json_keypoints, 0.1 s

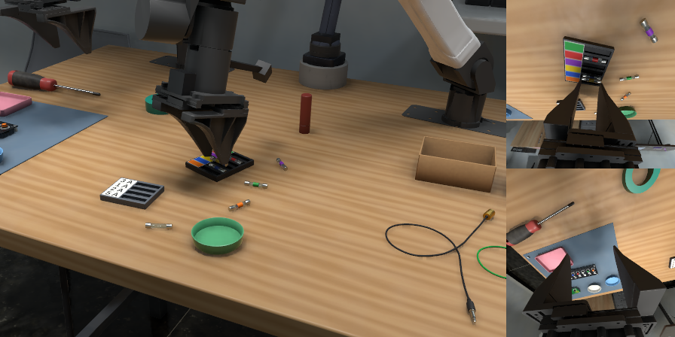R 395 -295 121, 2 2 -100, 0 100 2, 75. L 460 53 33, 24 -5 -97, 21 98 0, 31. Camera 1031 460 366, -76 -46 -46, -53 85 1
{"right": {"points": [392.4, -297.8, 240.9, 395.0, -342.4, 119.8, 395.2, -247.4, 122.1]}, "left": {"points": [432.1, 58.3, 149.0, 465.7, 78.0, 32.6, 455.1, 27.8, 32.4]}}

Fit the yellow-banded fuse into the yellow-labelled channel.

{"right": {"points": [392.4, -297.7, 240.9, 395.0, -342.3, 119.8, 395.2, -247.3, 122.1]}, "left": {"points": [426.0, 59.7, 147.5, 460.7, 78.1, 31.3, 450.0, 28.9, 31.3]}}
